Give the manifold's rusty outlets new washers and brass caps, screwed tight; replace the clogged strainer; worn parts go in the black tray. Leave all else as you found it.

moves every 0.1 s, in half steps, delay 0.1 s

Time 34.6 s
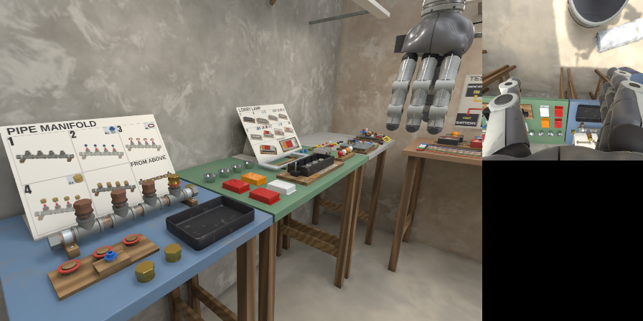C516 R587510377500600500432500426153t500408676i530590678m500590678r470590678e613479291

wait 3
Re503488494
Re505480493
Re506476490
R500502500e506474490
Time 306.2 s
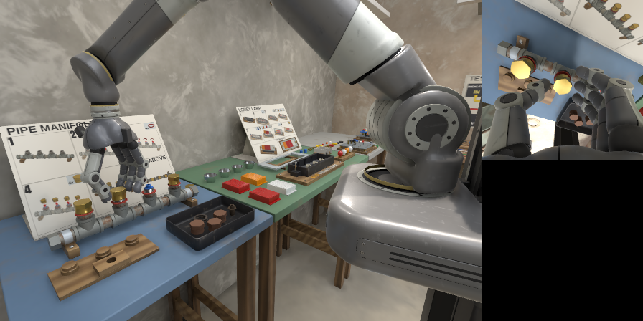C516 R420555399500600500518500598045t500465676i530533678m500533678r470533678e505440376

R501500502500394500500
R500500500500394500500
R500500500500392500500
R500500500500392500500
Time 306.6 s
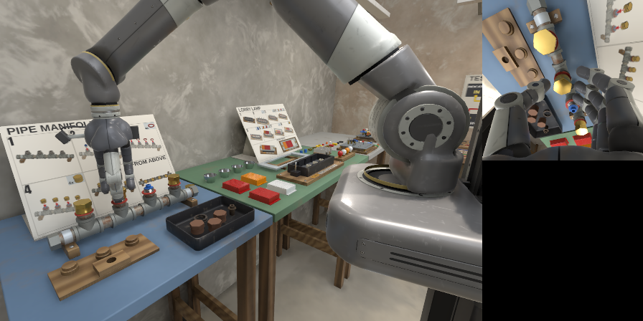C516 R420555399500600500440500580045t500465676i530533678m500533678r470533678e507440382

R502500499499394498500
R500500500499394498500
R500500500500392500500
R500500500500394500500
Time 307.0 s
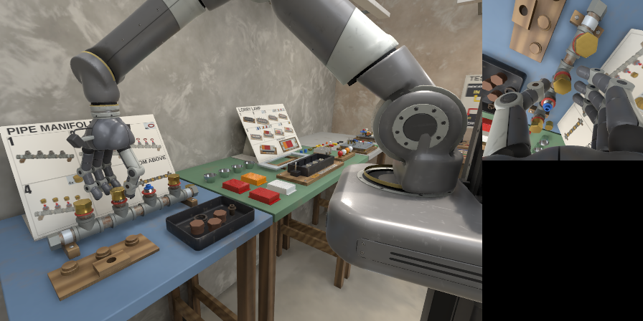C516 R420555399500600500402500520045t500465676i530533678m500533678r470533678e508441386

R500500500500396500500e505508534
R500500500500398500500
R501500502500398500500
R502500499499398498500
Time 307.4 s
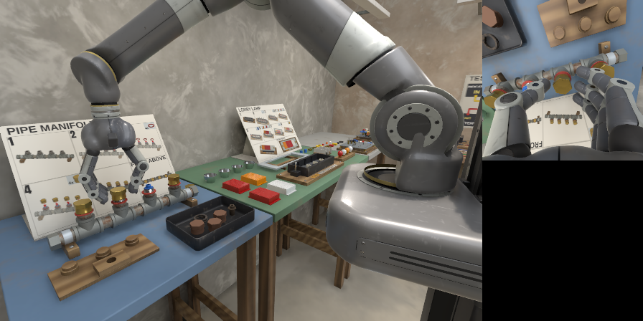C516 R420555399500600500423500436045t500465676i530533678m500533678r470533678e509443394

R500500500499398498500
R498500501500398500500
R501500502500398500500
R502500499500398500500
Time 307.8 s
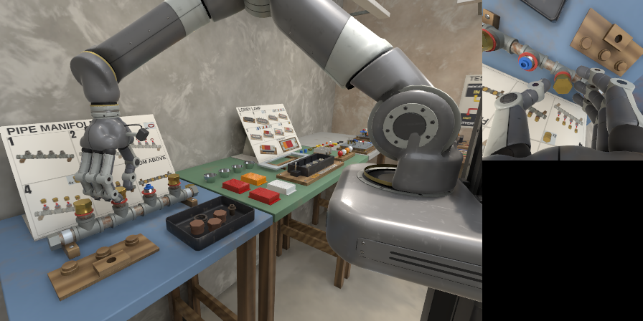C516 R420555399500600500481500402045t500465676i530533678m500533678r470533678e510444398

R500500500500396500500t500506499i500495500m500495500r500495500
R500500500500398500500
R500500500500414500500i500495500r500495500
R500500500500454500500t500505500i500495500m500495500r500495500
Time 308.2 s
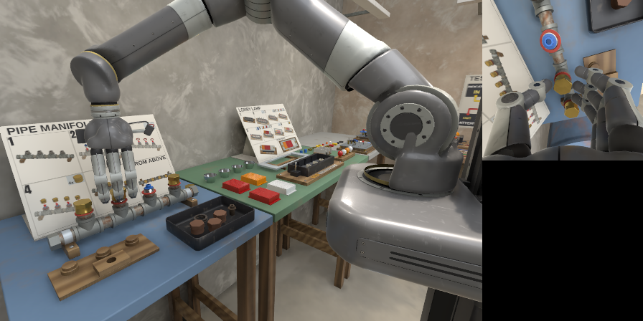C516 R420555399500600500561500421036t500469676i530529678m500528678r470529678e511447403

Rt500504500i500495500m500495500r500495500
Rt500501500i500499500m500499500r500499500
Rt500510497i500495499m500495499r500495499
R500500500500516500500t500520493i500491497m500490497r500491497
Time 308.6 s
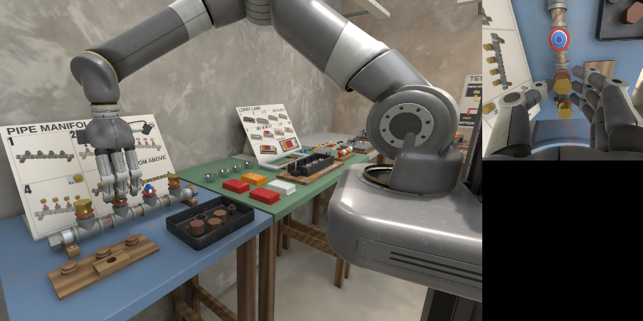C516 R420555399500600500565500424032t500471676i530525678m500526678r470525678e511447404

R500500500500556500500t500525490i500488496m500486496r500488496
R502500499500590500500t500521492i500492497m500487496r500492497e498494488
R502500496500604500500t500518494i500495499m500484496r500495499
R502500495500606500500t500512496i500500501m500487497r500500501
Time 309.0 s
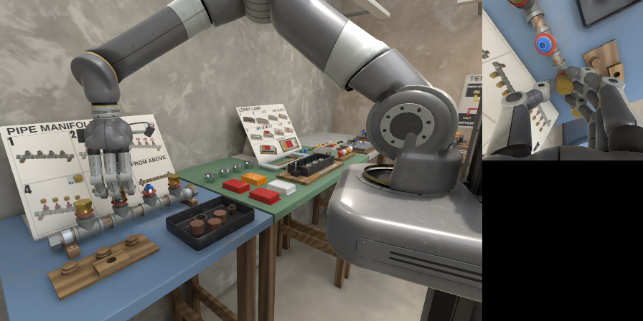C516 R420555400500600500522500403028t500477674i530515674m500528678r470515674e511446402

R502498495500604500500t500508498i500503502m500489498r500503502
R500500496500604500500t500505499i500505502m500491498r500505502
R500500496500604500500t500502500i500506502m500492499r500506502
R498500497500606500500t500501499m500494498r500505501
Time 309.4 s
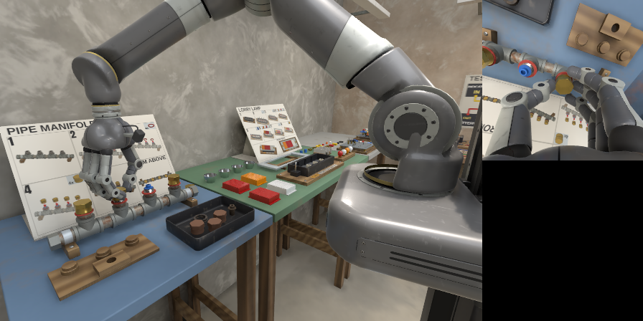C516 R421555399500600500438500421029t500475676i530518677m500528679r470518677e510443396

R498500497500606500500t500501500i500504501m500494499r500504501
R499500498500604500500m500495499
R500502500502602499500
R500502500502602499500t500504499m500495499
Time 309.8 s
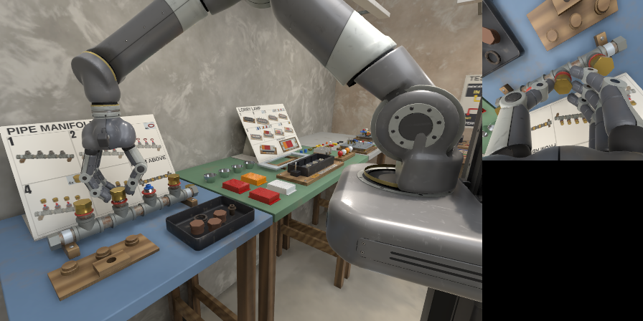C516 R421555399500600500402500480030t500473676i530521677m500526679r470522677e509442391

R498500501501604502500
R500500500501604502500t500503499m500496499
R500502500500604500500
R498502501500604500500e494498481
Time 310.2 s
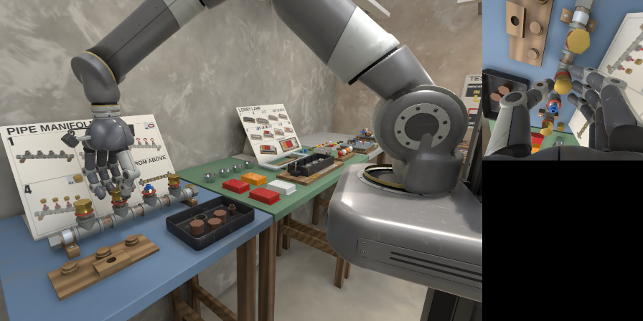C516 R420555399500600500417500556030t500473676i530522678m500526679r470522677e507441385

R499500503500606500500m500495499
R501500502500608500500t500504499
R500502500500608500500t500505499
R500502500500608500500t500505498
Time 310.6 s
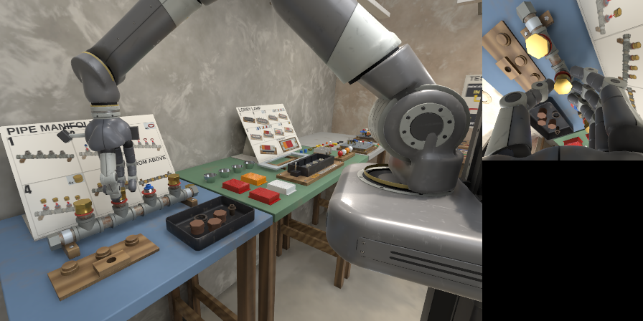C516 R420555399500600500484500599030t500473676i530522678m500526679r470522677e506440379

R501500502502608499500
R501500502502608499500
R501502502500608500500i500499500
R501500502500608500500t500507498i500498500m500494498r500498500
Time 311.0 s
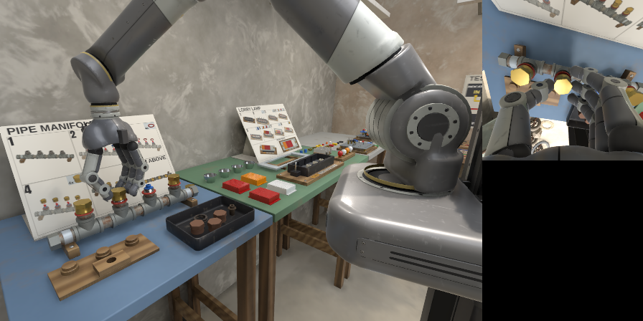C516 R420555399500600500570500571030t500473676i530522678m500526679r470522677e503441371

R500500500500608500500t500509498m500493498
R500500500502588499500t500505499i500499500m500496499r500499500
R503500501502546499500t500499500i500501500m500499500r500501500
R503500501500510500500t500498500i500503500m500501500r500503500
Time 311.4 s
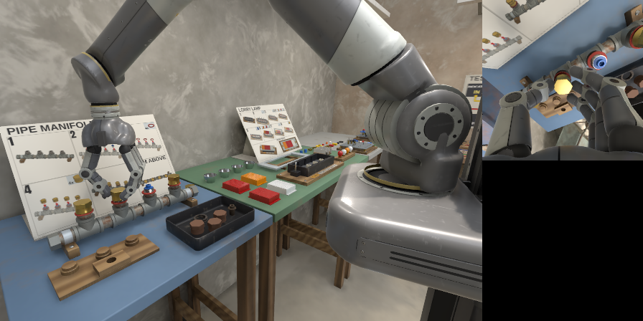C516 R420555399500600500598500518030t500473676i530520677m500526679r470521677e502442365

R501500502500494500500t500497500i500505500m500503500r500504500
R500500500500470500500t500496500i500505500m500504500r500505500
R500500500500432500500t500493500i500509500m500507500r500509500e509496527
R500500500500402500500t500494500i500508501r500508501
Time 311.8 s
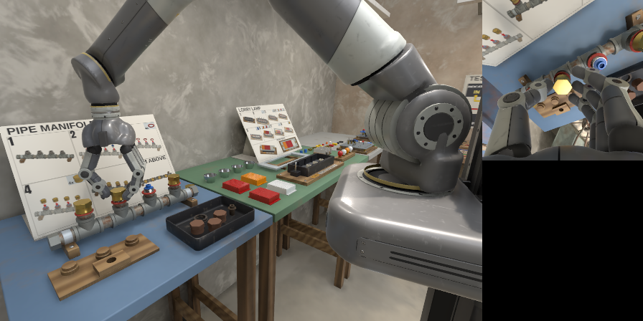C516 R420555399500600500591500542039t500468676i530526678m500530679r470526678e503441368

R500500500500392500500t500496500r500507501
R499500498498392501500i500504500m500501499
R500500500498394501500i500502500r500502500
R501498502500394500500
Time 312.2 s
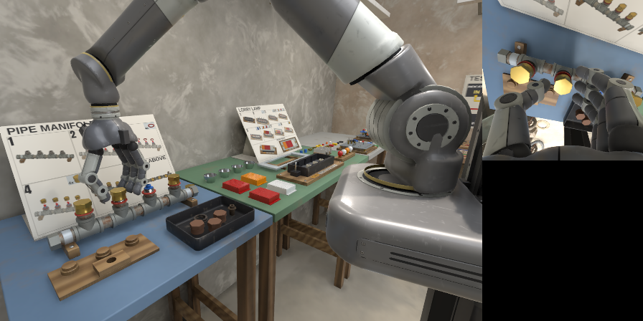C516 R420555399500600500540500592046t500465676i530532678m500533678r470532678e504441373

R500498500500392500500
R500500500500392500500
R501500502500394500500
R500500500500394500500
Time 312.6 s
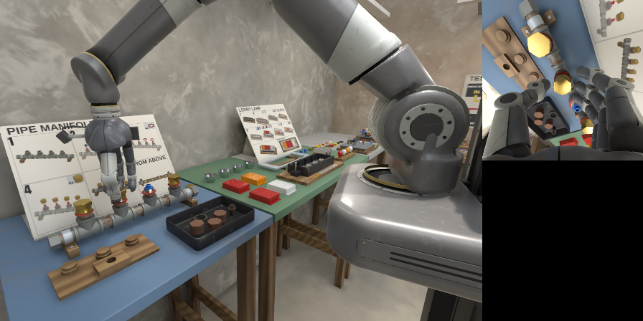C516 R420555399500600500459500591046t500465676i530533678m500533678r470533678e506440379

R500500500499392498500
R500500500499392498500
R501500502500394500500
R502500499500394500500
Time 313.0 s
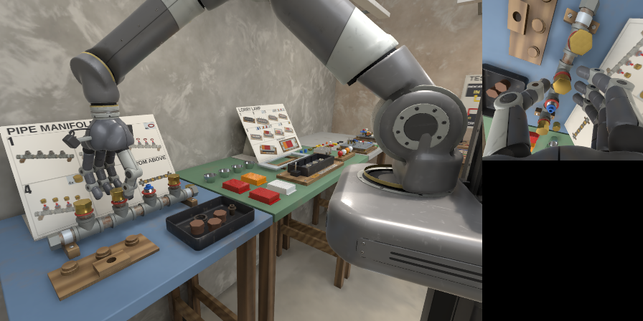C516 R420555399500600500403500523046t500464676i530533678m500533678r470533678e508441387

R502500499500394500500e508508535
R500500500500396500500
R499500503499398498500
R500500500499398498500
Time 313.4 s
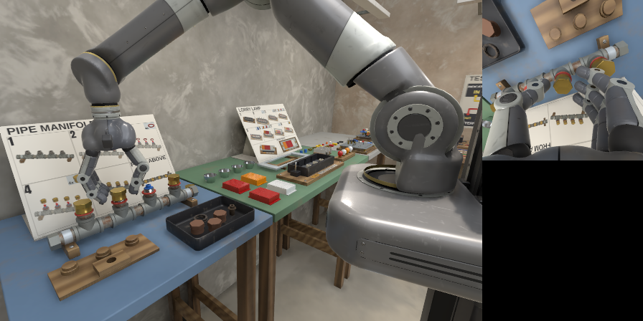C516 R420555399500600500416500446046t500464676i530533678m500533678r470533678e509443393

R499502498500398500500
R500500500500398500500
R500498500500398500500
R500500500498398501500
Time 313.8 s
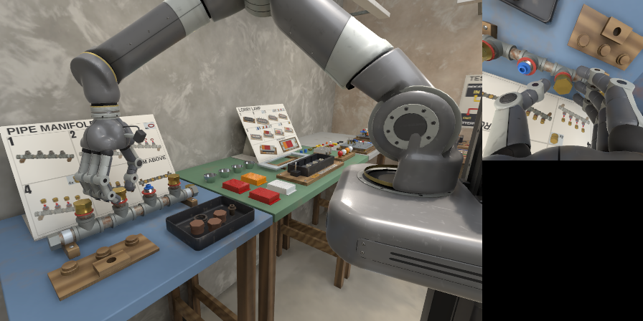C516 R420555399500600500479500402046t500464676i530533678m500533678r470533678e510445398

R500502500500398500500t500504500i500497500m500497500r500496500
R500500500500398500500t500506500i500495500m500490500r500495500
R499498498500398500500i500495500m500496500r500495500
R501500502500428500500t500506500i500495500m500495500r500495500
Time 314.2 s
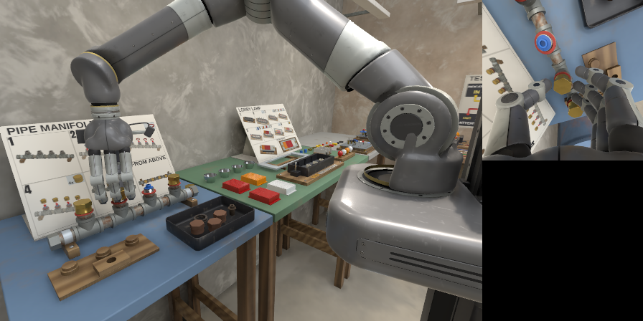C516 R420555399500600500555500416036t500469676i530529678m500528678r470529678e511447403

R501500502500472500500t500505500i500495500m500501500r500495500
R500500500t500505499i500498500m500497500r500498500
Rt500514495i500493498m500492498r500493498
Rt500523490i500489496m500486496r500489496
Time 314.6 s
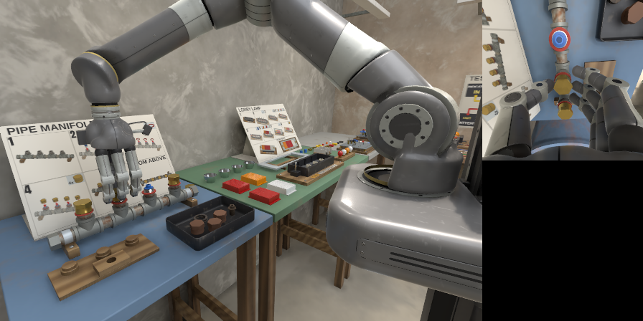C516 R420555399500600500565500424032t500472676i530525678m500527678r470525678e511447404

R502500499500532500500t500522491
R501498497500574500500t500519493i500493498m500486496r500493498
R502498496500598500500t500515495i500499500r500499500e497490483
R502498495500604500500t500512496i500502501m500488497r500502501
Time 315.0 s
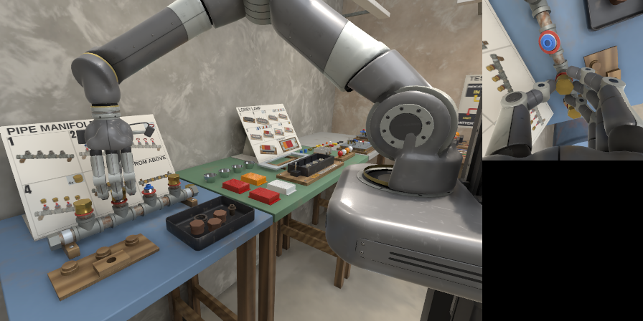C516 R420555399500600500524500403028t500476675i530515675m500528678r470515675e511446402

R502498495500606500500t500508498i500504502m500490498r500504502
R500498496500606500500t500506498i500505502m500491498r500504502
R500498496500604500500t500506498m500492498r500504501
R498500497500604500500t500505499i500503501m500493499r500503501
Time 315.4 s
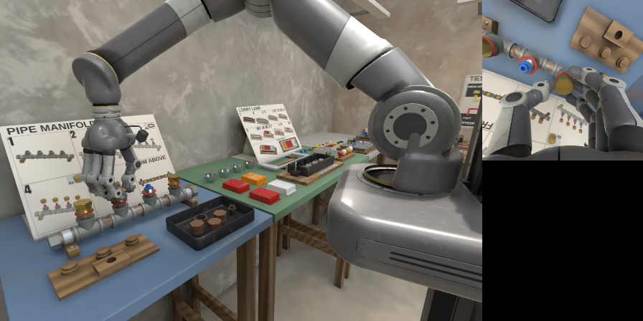C516 R421555399500600500448500415029t500475675i530519677m500527678r470519677e510444397

R498500497500606500500t500504499i500503501m500494499r500503501
R499498498502606499500m500493499
R497500499502604499500m500494498
R497500499500604500500t500504499m500494499r500501500
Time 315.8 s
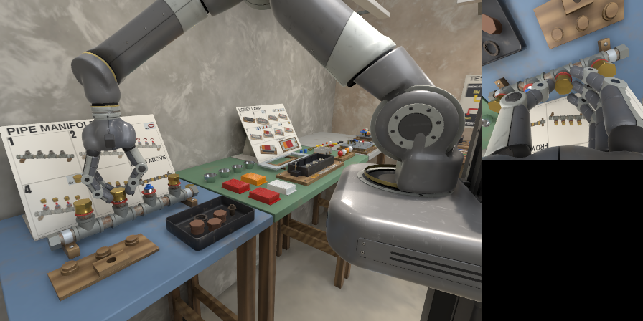C516 R421555399501600500403501478030t500474676i530522677m500526678r470521677e508442390

R498500501501604502500i500501500m500495499r500501500
R500500500501604502500e497494479
R500500500500604500500
R499500503500604500500t500506498
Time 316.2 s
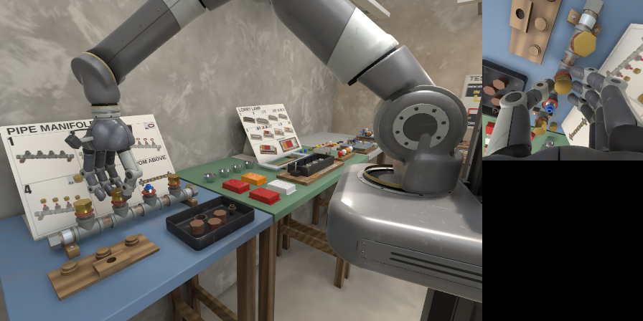C516 R420555399500600500416500554030t500473676i530523677m500526679r470522677e507441385

R498500501500606500500i500499500m500494498r500499500
R500500500500608500500t500507498
R501500502500608500500m500493498
R501500502502608499500i500499500
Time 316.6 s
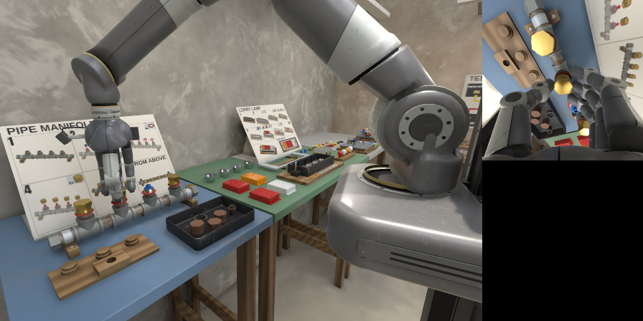C516 R420555399500600499473501596030t500474676i530522677m500526678r470521677e506441380

R501500502502608499500
R501500502500608500500
R501500502500606500500t500506499m500494499
R501500502500606500500t500505499i500501500
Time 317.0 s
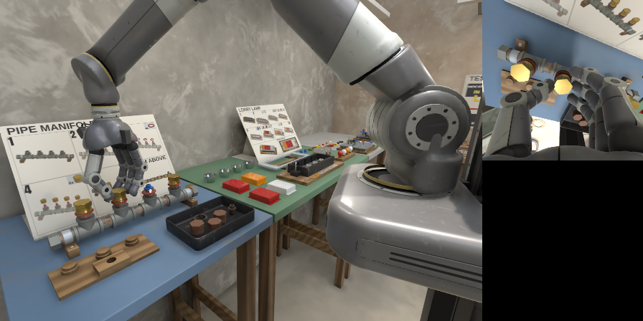C516 R420555399500600499553500585030t500473676i530521677m500526678r470521677e504441373

R501500502502608499500m500495499r500501500e492502474
R503502501502606499500t500504499m500496499
R503502501500572500500t500502499m500498499
R502500499500528500500t500499500m500501500
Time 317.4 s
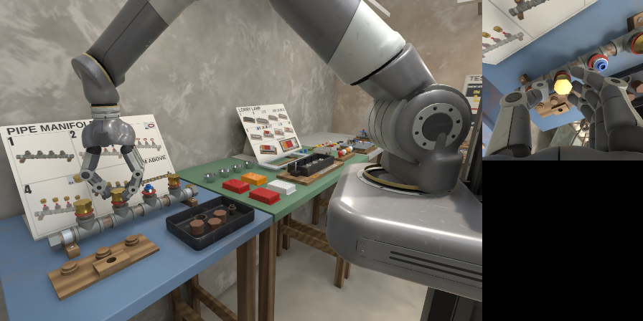C516 R420555399500600500598500520030t500473676i530522677m500526679r470522677e502441367

R501500502500502500500t500498500i500501500m500502500r500501500
R500500500500488500500t500497500i500503500m500504500r500503500
R500500500500456500500t500496500i500504500m500505500r500505500
R500500500500416500500t500493499i500509500m500507499r500509500
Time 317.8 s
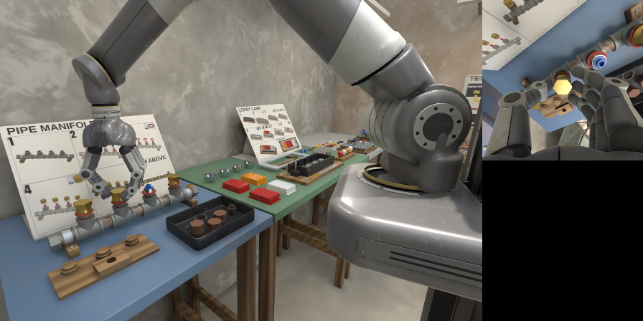C516 R420556399500600500595500532037t500470676i530524677m500529679r470524677e502441368

R500500500500396500500m500504499r500508500
R500500500500392500500t500496500i500506501m500502500
R500500500500392500500t500499500
R500500500500392500500i500502500
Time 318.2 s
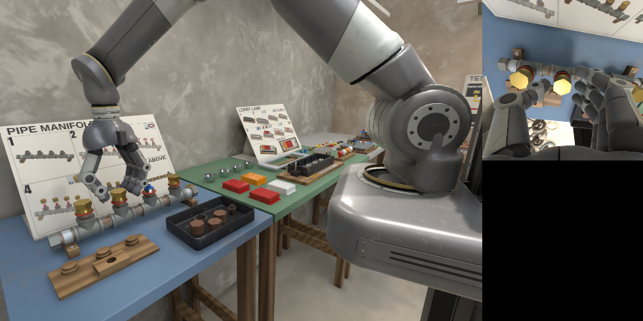C516 R420556399500600500542500591046t500464676i530532678m500534678r470532678e504441374

R502500499498394501500i500501500r500501501
R502498499498394501500
R500498500500392500500
R500500500500392500500
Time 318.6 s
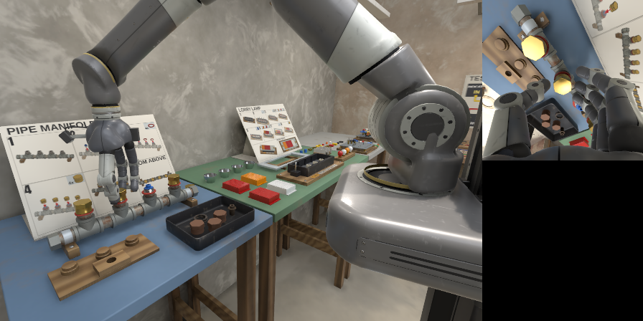C516 R420555399500600500471500596046t500465676i530533678m500533678r470533678e506440379

R500500500499394498500
R500500500499394498500
R500500500500392500500e508506535
R500500500500392500500
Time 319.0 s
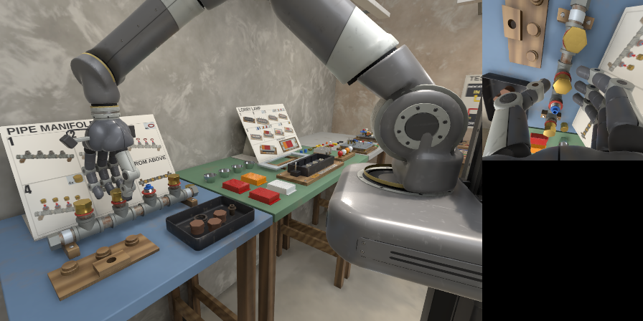C516 R420556399500600500406500534046t500465676i530533678m500533678r470533678e507441387

R501500502500394500500
R500500500500396500500
R500500500500398500500
R500500500500398500500
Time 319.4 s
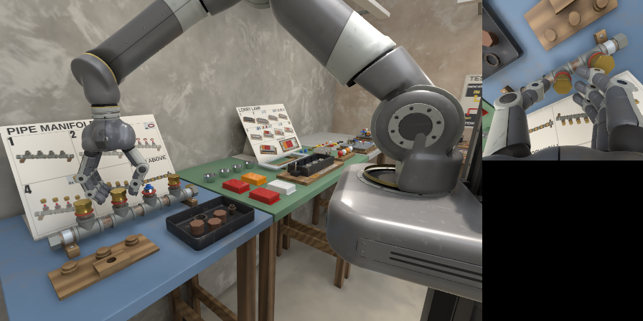C516 R420555399500600500406500465046t500465676i530533678m500533678r470533678e509442391

R500500500499398498500
R500500500499398498500
R500500500500398500500
R501500502500398500500
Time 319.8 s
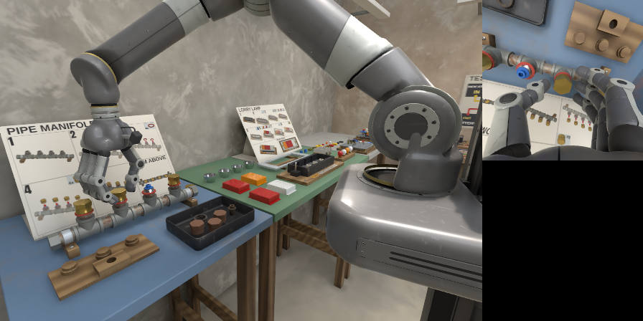C516 R420555399500600500459500409046t500465676i530533678m500533678r470533678e509444397

R500500500500398500500
R500500500500398500500t500505500i500495500m500494500r500494500
R500500500500398500500e505514529
R500500500500406500500t500505500i500495500m500494500r500494500
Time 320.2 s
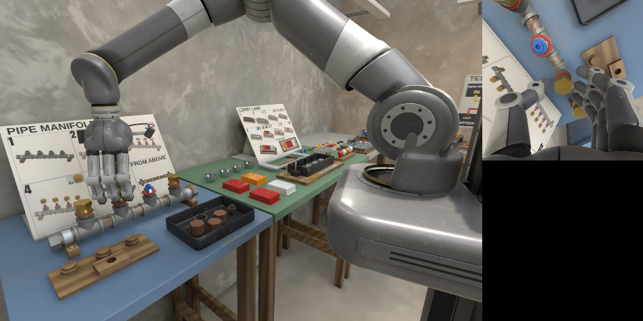C516 R420555399500600500535500406042t500466676i530531678m500531678r470531679e511446401

R500500500500444500500t500505500i500495500m500494500r500494500
Rt500505500i500495500
Rt500503499i500499500m500498499r500498499
Rt500511497i500496499m500494498r500495498
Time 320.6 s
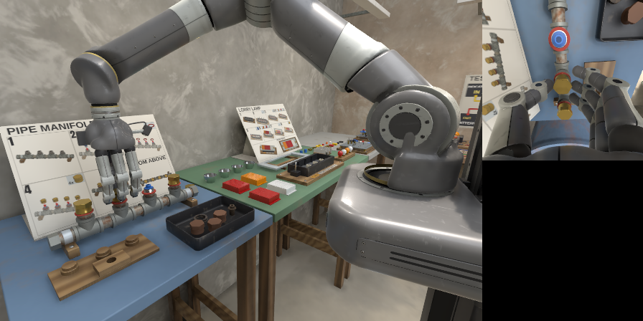C516 R420555399500600500565500424031t500471676i530525678m500526679r470524678e511448405

R500500500500510500500t500519493i500492497m500490496r500491497
R500500500500548500500r500492497
R502500499500586500500t500517494i500493498m500487496r500493498
R502498496500602500500t500513496
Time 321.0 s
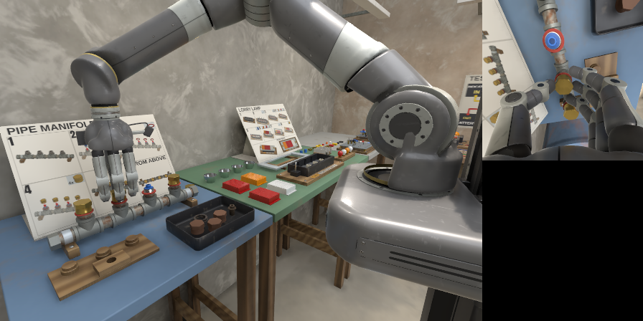C516 R420556399500600500536500407028t500476675i530518675m500527678r470516675e511447403

R502498496500606500500t500510497i500500501m500489498r500500501
R501500497500606500500t500508497i500502501m500490498r500502501
R500500496500604500500t500506498i500503501m500491498r500503501
R500500496500604500500t500503499i500504501m500492498r500504501
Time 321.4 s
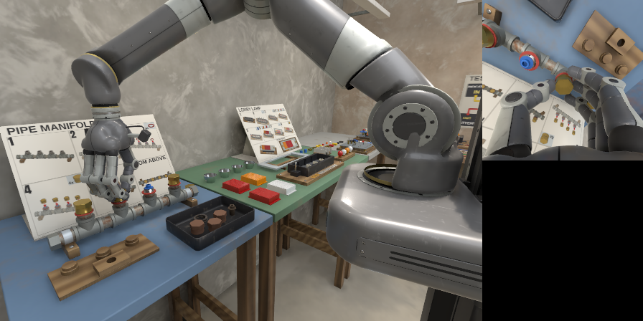C516 R421556399500600500467500405029t500475675i530517676m500527678r470516676e510445399

R499500498500604500500t500503499i500504501m500493498
R499500498500606500500m500492498r500503501
R499500498501604502500t500506498i500501500r500501500
R500500500500604500500t500509498i500498500m500491498r500499500e497494479
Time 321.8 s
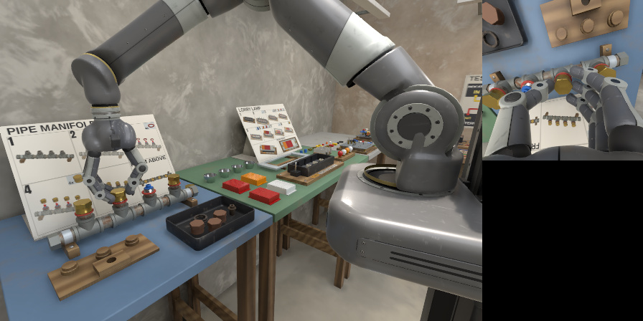C516 R420556399500600500406500467029t500473675i530521677m500526678r470519677e509442391

R500500500500604500500t500511497m500491498r500498500
R498500501500602500500m500490498r500497500
R498500501500602500500r500498500
R498500501500604500500t500506498i500501500m500492498r500501500
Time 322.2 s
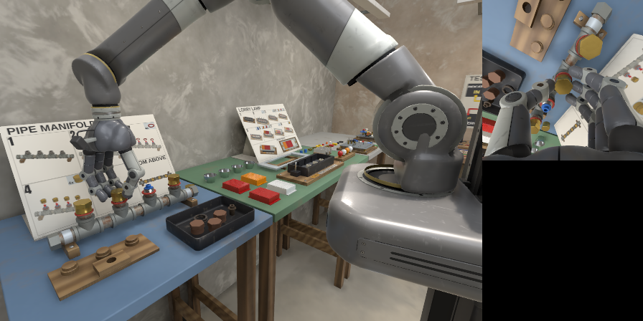C516 R421556399500600500406500534029t500474675i530519677m500526679r470517677e508442387

R498500501502606499500t500504499i500502500m500494498
R499500503502606499500t500502500i500503501r500503501
R499500503500606500500m500495499r500503501
R501500502500608500500m500494499
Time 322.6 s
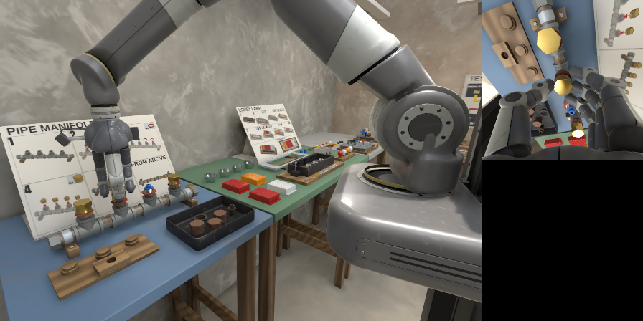C516 R420556399500600500460500592030t500473676i530521677m500526678r470519677e506441381

R501500502500608500500m500495499e493498476
R500502500502608499500i500501500
R501502502502608499500t500502499m500496499r500501500
R500502500500610500500i500502500
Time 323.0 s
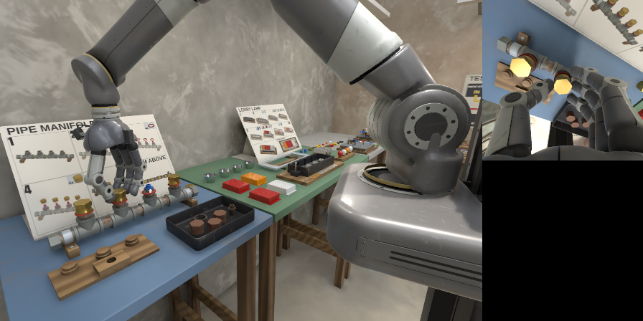C516 R420556399500600500550500586030t500472676i530522678m500526679r470520678e504441373

R500502500500608500500r500501500
R501500502502608499500t500504499i500500499m500495499
R500500500502594499500t500503499i500499500m500497499r500499500
R500500500500554500500t500501500m500499500r500499500
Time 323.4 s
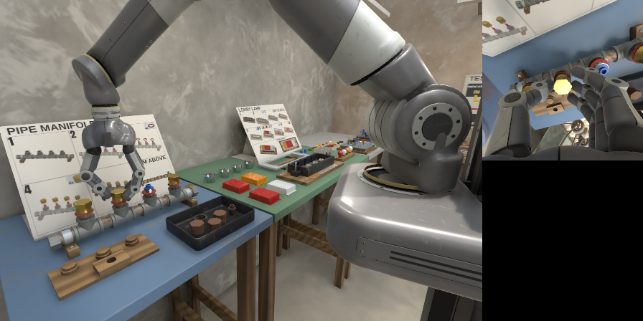C516 R420556399500600500597500525030t500472676i530523677m500526679r470521678e502442366

Rt500499500i500501500m500501500r500501500
R501500502500496500500t500497500i500503500m500502500r500503500
R502500499502478499500t500496500i500505500m500504500r500505500
R502500499500440500500t500494500i500507500m500506500r500508500e508496523
